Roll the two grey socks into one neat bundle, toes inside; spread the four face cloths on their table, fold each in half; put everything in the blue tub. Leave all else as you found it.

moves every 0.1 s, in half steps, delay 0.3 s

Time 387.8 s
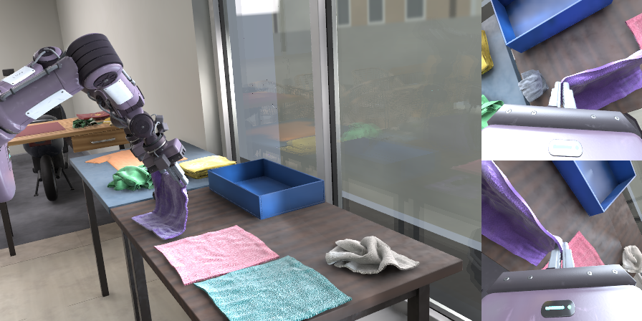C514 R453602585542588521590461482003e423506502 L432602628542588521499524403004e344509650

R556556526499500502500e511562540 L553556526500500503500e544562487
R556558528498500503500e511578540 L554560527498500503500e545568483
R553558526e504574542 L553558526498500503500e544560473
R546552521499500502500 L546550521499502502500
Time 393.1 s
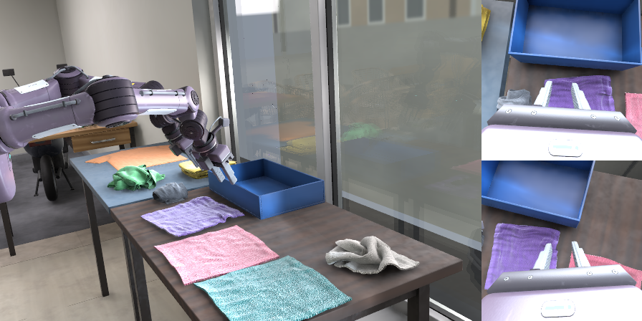C514 R483603592534587536573500431039e430527498 L460603638545587523545500411038e359525644

B506478500
L502498494500500500500 B509470500
B511464499
B513458499
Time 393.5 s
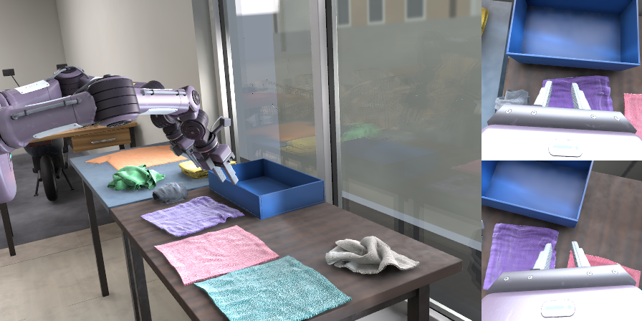C514 R484602590534587536573500431039e432527496 L461603637545586523545500411038e361525641

B514452499
B516447500
B517443500
B518440499
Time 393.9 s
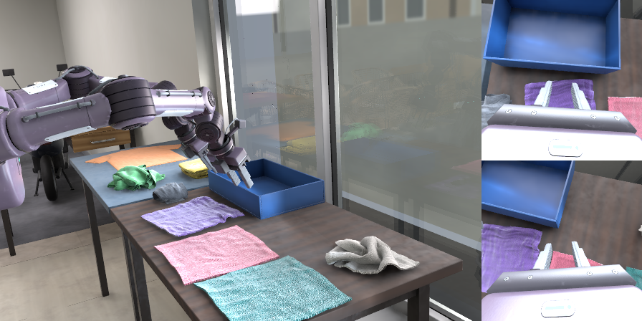C514 R494603579534587536573500431039e443527484 L471603626545587522545500411038e372525629

B518438499
B519436499
B519434499
B519434499
